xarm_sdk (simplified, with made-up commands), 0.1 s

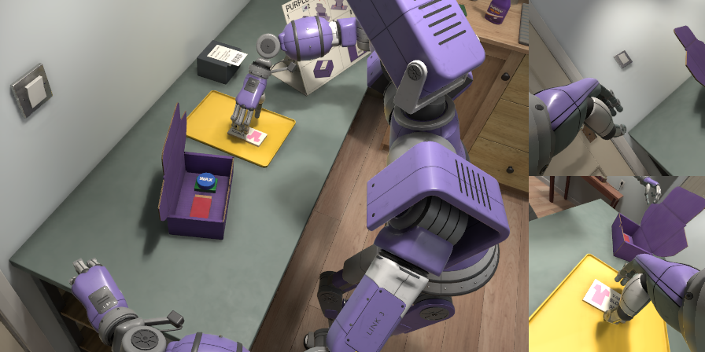R 400 -346 57, 0 1 -100, 32 95 1, 63, tips 15 8 124, 21 86 125, 4 86 125, -13 87 122. L 603 291 173, 51 -43 -75, -57 47 -67, 25, tips 15 -27 124, 24 -67 125, 6 -67 125, -10 -40 66. Base. Camera 281 683 994, 4 -66 -75, -99 -15 8
right.set_servo_cartesian([400.2, -345.9, 57.3, 179.6, 0.0, 161.4])
right.set_gripper_position(557)
right.move_thumb(14.8, 7.9, 124.4)
right.move_index(20.9, 85.9, 125.5)
right.move_middle(4.2, 85.8, 125.0)
right.move_ring(-12.7, 86.5, 121.5)
left.set_servo_cartesian([602.5, 290.5, 173.2, -138.2, -0.1, -129.7])
left.set_gripper_position(220)
left.move_thumb(15.0, -26.9, 124.1)
left.move_index(24.1, -66.8, 125.5)
left.move_middle(6.3, -66.7, 125.2)
left.move_ring(-10.3, -40.3, 65.8)
base.move(0.0, 0.0, 0.0)

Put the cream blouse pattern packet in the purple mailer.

right.set_servo_cartesian([400.5, -345.4, 57.9, 180.2, 0.2, 161.6])
right.set_gripper_position(561)
right.move_thumb(14.9, 7.4, 124.5)
right.move_index(20.9, 86.1, 125.4)
right.move_middle(4.2, 85.6, 125.0)
right.move_ring(-12.7, 86.9, 121.5)
left.set_servo_cartesian([602.5, 290.9, 173.2, -138.2, -0.1, -129.7])
left.move_thumb(15.5, -26.5, 124.0)
left.move_index(24.1, -66.3, 125.4)
left.move_ring(-10.4, -40.8, 65.1)
base.move(0.0, 0.2, 0.0)
